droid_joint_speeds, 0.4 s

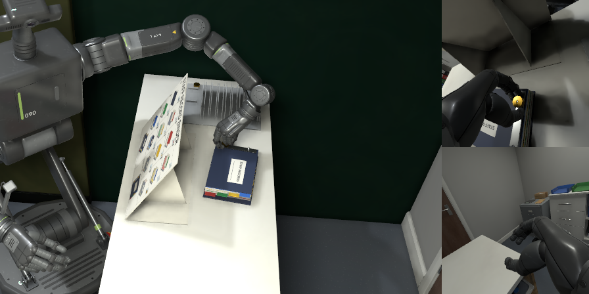R joints 95 67 -99 112 14 -24 133, 589 -206 201, 46 71 -53, 89 -35 29, 35, tips 15 22 124, 24 72 125, 7 72 125, -10 40 66, -21 39 60. L joints -55 111 33 68 144 -87 -123, 391 500 56, -1 1 -100, 26 97 0, 22, tips 14 -28 124, 25 -65 125, 6 -64 125, -10 -43 56, -22 -42 51. Torso joints 235. Base. Camera 1427 -524 1383, -53 51 -68, 63 77 9

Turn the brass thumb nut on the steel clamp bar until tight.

[0.00, 0.00, 0.00, 0.00, 0.00, 0.00, 0.00, 0.64, 0.000, 0.000, 0.000, 0.000, 0.000, 0.000, 0.000, 0.000, 0.000, 0.000, 0.000, 0.000, 0.000, 0.000, 0.000, 0.51, -0.52, -0.11, 0.44, -0.34, 0.57, 1.17, 0.75, 0.000, 0.000, 0.000, 0.000, 0.000, 0.000, 0.000, -0.003, 0.003, -0.001, 0.005, 0.008, -0.001, 0.002, 0.006, 0.000, 0.000, 0.000, 0.000]
